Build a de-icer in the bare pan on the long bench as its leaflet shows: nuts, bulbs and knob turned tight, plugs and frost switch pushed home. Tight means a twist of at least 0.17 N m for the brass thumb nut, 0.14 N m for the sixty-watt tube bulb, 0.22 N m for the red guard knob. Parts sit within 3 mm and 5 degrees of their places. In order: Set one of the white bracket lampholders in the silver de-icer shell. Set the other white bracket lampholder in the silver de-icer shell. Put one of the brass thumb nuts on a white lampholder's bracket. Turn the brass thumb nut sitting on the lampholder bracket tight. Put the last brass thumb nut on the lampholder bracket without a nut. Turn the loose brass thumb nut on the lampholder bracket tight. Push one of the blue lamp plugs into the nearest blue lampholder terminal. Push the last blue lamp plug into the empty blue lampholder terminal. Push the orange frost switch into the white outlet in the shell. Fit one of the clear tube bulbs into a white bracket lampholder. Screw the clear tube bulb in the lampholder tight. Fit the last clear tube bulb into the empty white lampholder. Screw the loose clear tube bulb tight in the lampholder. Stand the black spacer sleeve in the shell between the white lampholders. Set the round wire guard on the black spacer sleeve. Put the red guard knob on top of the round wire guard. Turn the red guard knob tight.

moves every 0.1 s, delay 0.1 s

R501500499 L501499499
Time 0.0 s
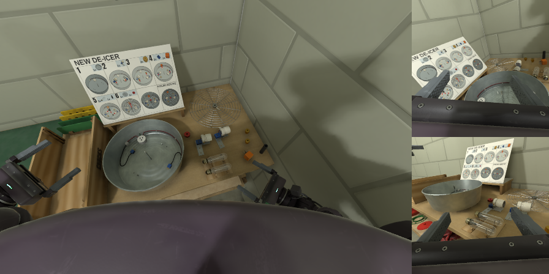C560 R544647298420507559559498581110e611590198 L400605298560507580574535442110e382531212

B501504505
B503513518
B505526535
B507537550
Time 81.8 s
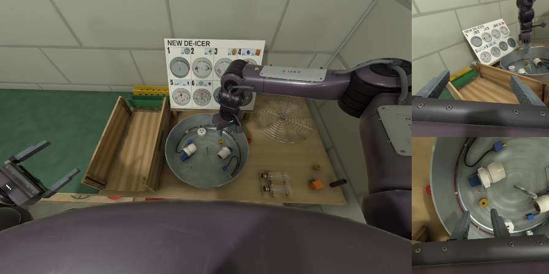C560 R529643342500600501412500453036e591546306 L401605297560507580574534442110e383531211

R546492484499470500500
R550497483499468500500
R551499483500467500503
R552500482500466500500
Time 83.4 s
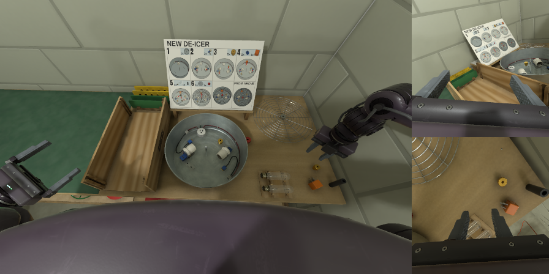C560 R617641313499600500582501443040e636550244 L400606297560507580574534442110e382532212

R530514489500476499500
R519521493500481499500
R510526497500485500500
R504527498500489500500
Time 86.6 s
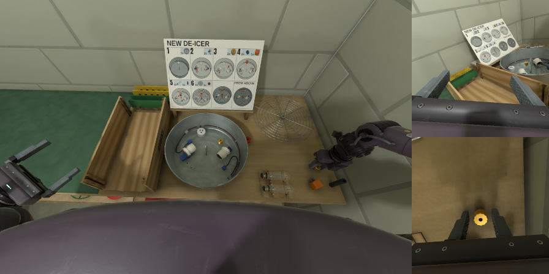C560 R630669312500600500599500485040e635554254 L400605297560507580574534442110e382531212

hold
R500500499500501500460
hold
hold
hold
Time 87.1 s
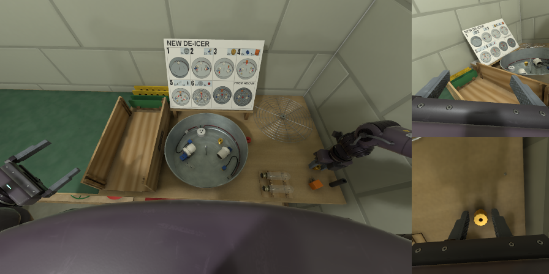C560 R630670312500600500599500485030e635554254 L400605297560507580574534442110e382531212

hold
hold
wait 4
R500499498
hold
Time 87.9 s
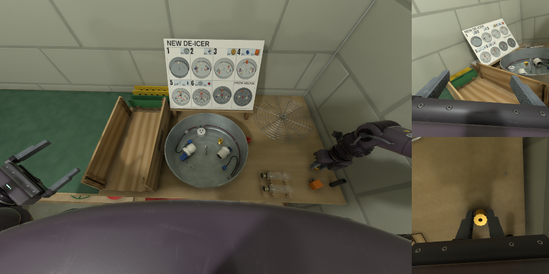C560 R630670312500600500599500485024e635554253 L400605297559507580574534442110e382531211

hold
hold
R500477499500498500500
R499454499500497500500
R498448498500496500500
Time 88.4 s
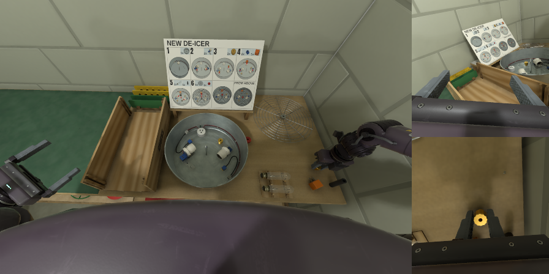C560 R630663312500600501599500486024e636552248 L400605297559507580574534442110e382531211

R495452498499495500500
R488459499499491500500
R480467500499487500500
R470477500499484500500
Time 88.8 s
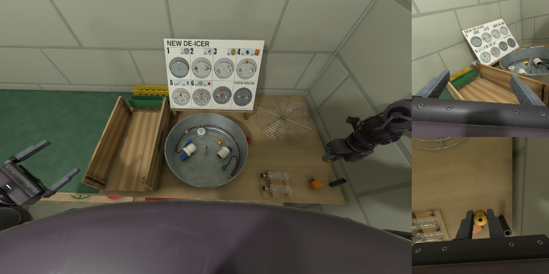C560 R626643312500600500600500498024e636551243 L400605298559507580574534442110e382531212

R462485500500480500500
R455492500500477500500
R450497500500475501500
R448499500500473501500
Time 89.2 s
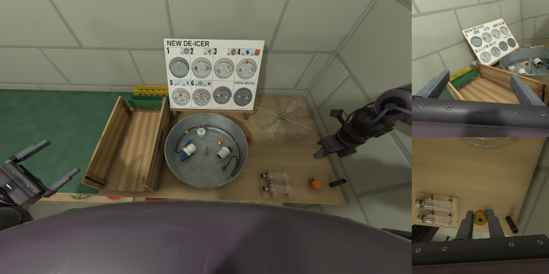C560 R608637312500600500595500530024e636550249 L400605298559507580574534442110e382531212

R448499500500473500500
R448499500500474500500
R448499500500474501500e489493536
R448500500500474501500e485492540
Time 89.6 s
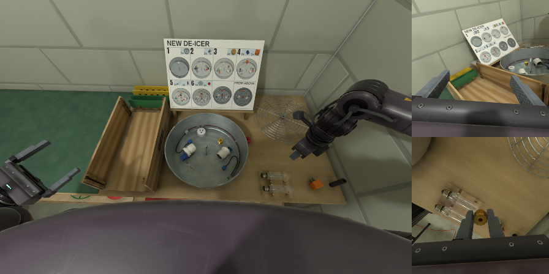C560 R585637312500600500575500566024e632548263 L400605297559507580574534442110e382531212

R448499500500474500500e481491543
R448500499500473500500e475488545
R449499500500473501500e469490544
R449499500500474501500e465494542
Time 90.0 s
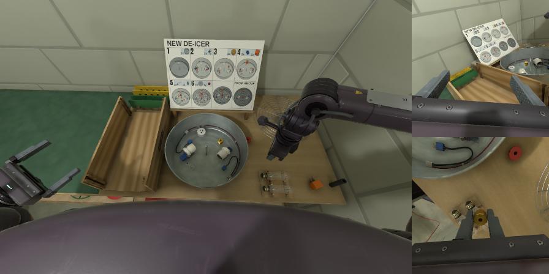C560 R561638313500600500542500591024e621544283 L400605297559507580574534442110e382531212

R449499500500474501500
R448499500500474501500e456492538
R449499500500474500500e452487535
R449499500501473500500e450490530
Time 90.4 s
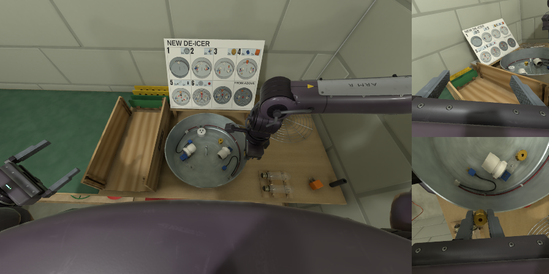C560 R538638313500600499502501600024e601540300 L400605297559507580574534442110e382531211

R449499500501473501500e452496524
R449499500500474501500e451498520
R450499500500474501500
R452500500500475500500
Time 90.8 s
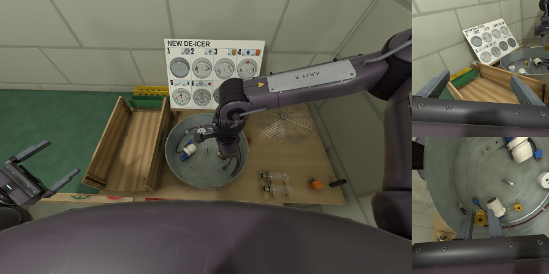C560 R515638313500600500462500592024e580539309 L400606297559507580574534442110e383531211

R454502500500476500500
R460507499500479501500
R468512499501483501500
R478517499501487501500
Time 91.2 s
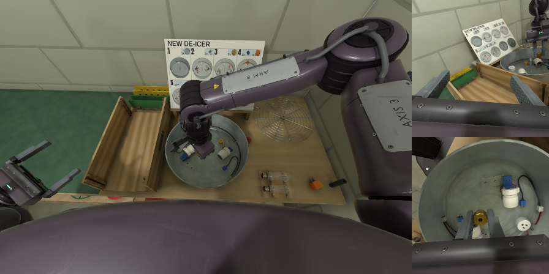C560 R496640313500600499432501574024e561540311 L401606297559507580574534442110e383531211

R487522500500490500500
R494527500500494500500
R498530499500497501500
R500527499501498501500e495520501
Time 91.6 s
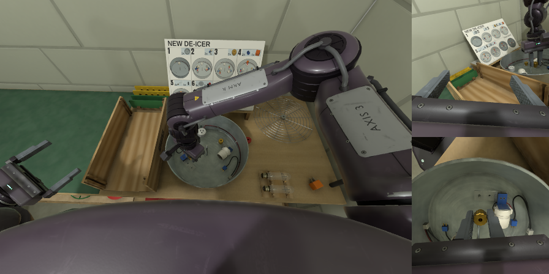C560 R490651313500600500423501564024e554547312 L401606297559507580574534442110e383531211

R501522499e495518500
R502515499e495512500
R502509499500499500500
hold
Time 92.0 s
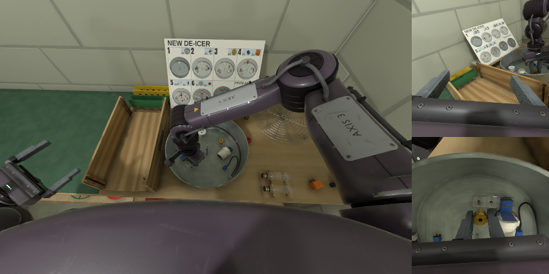C560 R490660313500600500422500563024e553552312 L401605297559507580574534442110e383531211

hold
hold
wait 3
R502499499
hold
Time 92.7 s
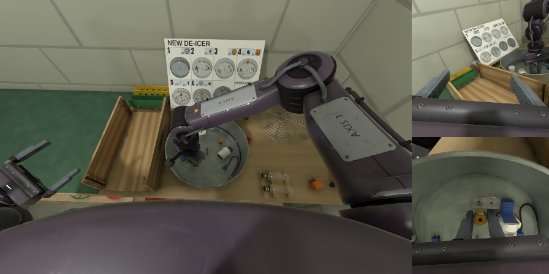C560 R490660313500600500422500562024e553552312 L401605297560507580574534442110e383531211

hold
hold
R498505494
R495509490
R497506492
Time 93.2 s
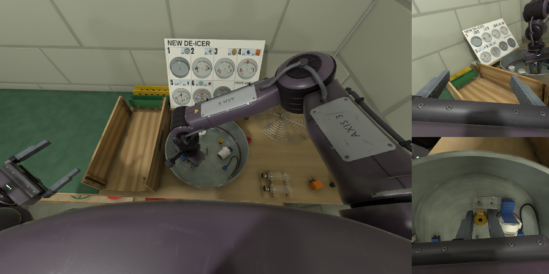C560 R489662312500600500422500562024e552554311 L401605297560507580574534442110e383531211

R500501498
R501500499
hold
hold
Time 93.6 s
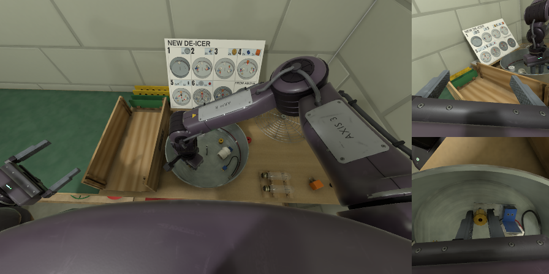C560 R488663311500600500422500562024e551554311 L401605297560507580574534442110e383531211

R501501499
R501503499
R501504499
R501503499
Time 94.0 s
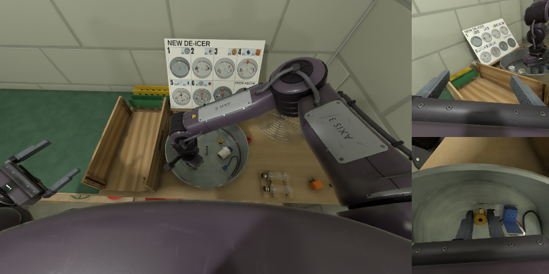C560 R488664311500600500422500562024e551555311 L401605297560507580574534442110e383531211

R501501499
R501500499
hold
hold
R501503499
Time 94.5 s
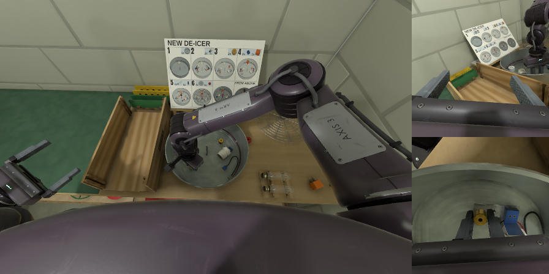C560 R488665311500600500422500562024e551555311 L401605297560507580574534442110e383531211

R501506499500500500504
R501504499
R501501499500504500500
R501501499500523500500
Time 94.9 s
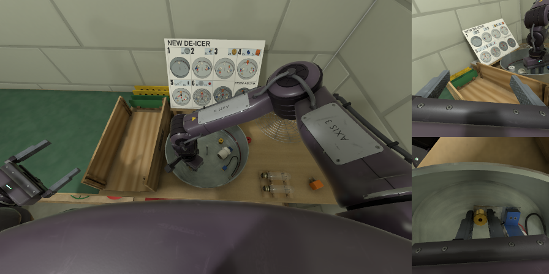C560 R488667311500600500422500563024e551557311 L401605297560507580574534442110e383531211

R501501499500543500500
R501501499500551500500
R501501499500553500500
R501501499500553500500
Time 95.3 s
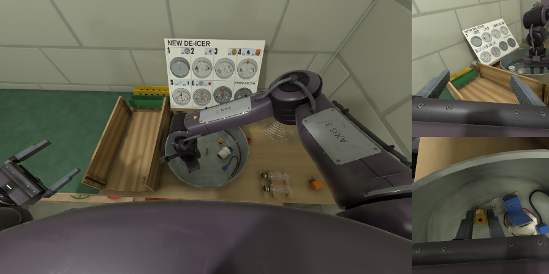C560 R488667311500600500474500597024e554564310 L401605297560507580574534442110e383531211

R501501498500553500500
R502501498500553500500
R502501498500553500500
R501501497500553500500e500507498
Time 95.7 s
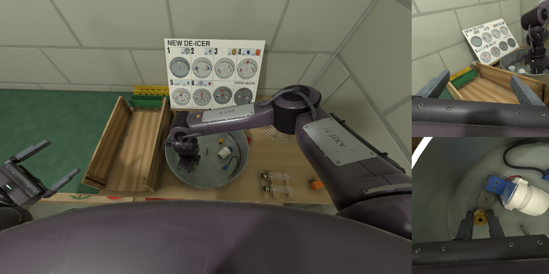C560 R488667311500600500552500585024e557571309 L401605297560507580574534442110e383531211

R501501497500553500500e498499500
R501501497500553500500e499502499
R501501497500553500500e498499500
R501501497500553500500e497500500
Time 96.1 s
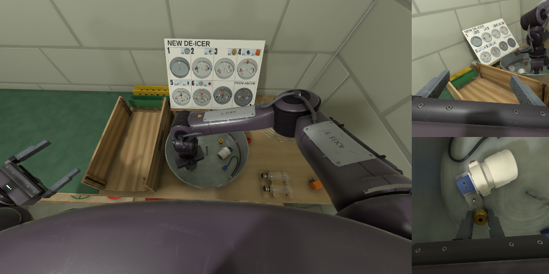C560 R488667311500600500598500521024e557571309 L401605297560507580574534442110e383531211

R500501497500553500500e498502499
R500501497500553500500e498501499
R500501497499553500500e498502499
R500501497499553501500e499501500
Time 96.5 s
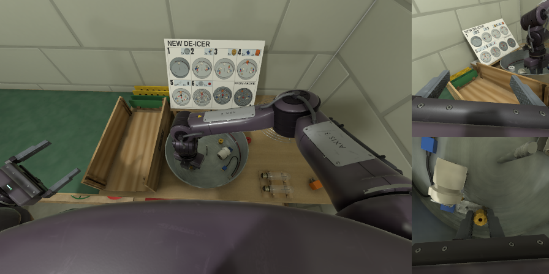C560 R489667311500600500582500443024e557572309 L401605297560507580574534442110e383531211

R499501497500553501500e499503499
R499501497500553500500e498502499
R499501497500553501500e498503499
R499501498500553501500e498501500
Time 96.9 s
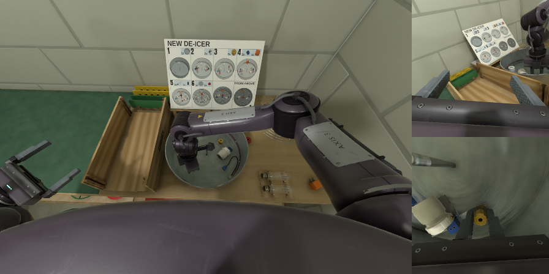C560 R489667311500600500516500401024e557572309 L400605297560507580574534442110e383531211

R499501498500553501500e497500500
R499501498500553501500e499503499
R499501498500553501500e498500500
R499501499500553501500e499503499
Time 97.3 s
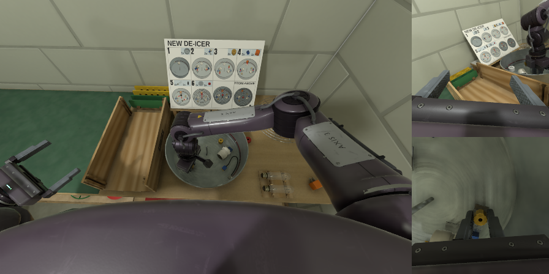C560 R489667311500600500439500420024e557572309 L400605297560507580574534442110e383531211

R499501499500553501500
R499501499500551501500
R499500499500547501500e504522492
R500501499500532501500e504524490
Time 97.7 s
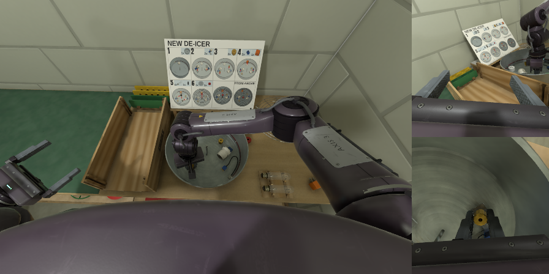C560 R488667311500600500401500486024e559578307 L400605297560507580574534442110e383531211

R500501499500513501500
hold
hold
R500501499500501500510
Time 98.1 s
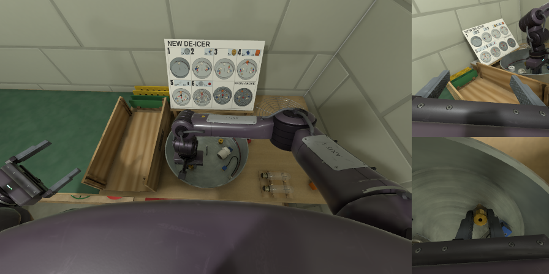C560 R488667311500600500400500506024e559582305 L401606297560507580574534442110e383531212

hold
hold
hold
hold
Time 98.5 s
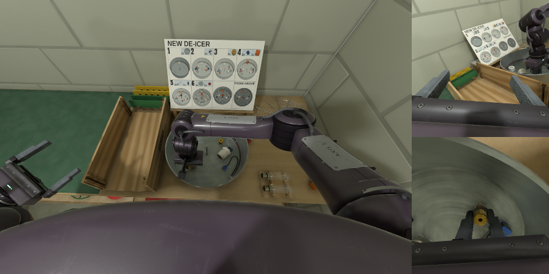C560 R488668311500600500400500507034e559582305 L401606297559507580574534442110e383531212

hold
R502499499500499501500
R501499499500483501500e498487506
R501499499500462500500
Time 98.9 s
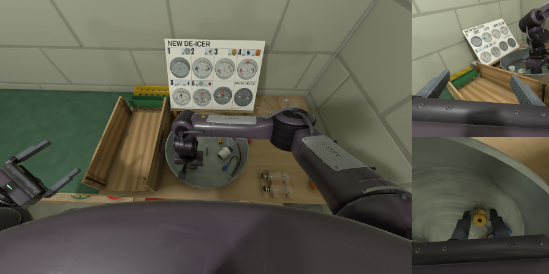C560 R488668311500600500400500502034e560580306 L401605297560507580574534442110e383531211

R501499500501450500500
R501499499500447500500
R501499499500447500500
R501499499500447500500
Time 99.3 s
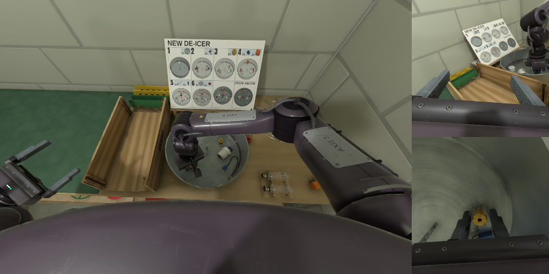C560 R488668311500600500426500433034e558573308 L401605297560507580574534442110e383531211

R501499499500447500500
R501499499500447500500
R501499499500447500500e491481504
R501499499500447501500
